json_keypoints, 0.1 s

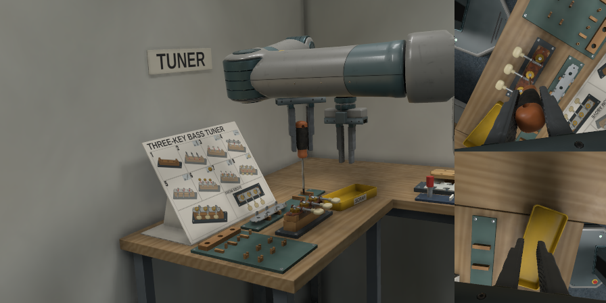R 472 -411 128, -1 0 -100, -99 15 1, 22. L 517 -112 225, 0 -1 -100, 87 50 0, 33. Base. Camera 66 1153 475, 47 -86 -19, -88 -46 -6
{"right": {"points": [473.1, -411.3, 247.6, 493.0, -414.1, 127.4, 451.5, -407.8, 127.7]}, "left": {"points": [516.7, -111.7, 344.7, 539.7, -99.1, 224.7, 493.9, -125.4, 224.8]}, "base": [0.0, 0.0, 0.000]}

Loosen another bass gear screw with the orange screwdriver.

{"right": {"points": [473.1, -411.5, 247.6, 493.0, -414.3, 127.5, 451.4, -408.0, 127.8]}, "left": {"points": [516.0, -111.3, 334.6, 527.8, -93.7, 214.6, 504.6, -129.8, 214.7]}, "base": [0.1, -0.1, 0.000]}
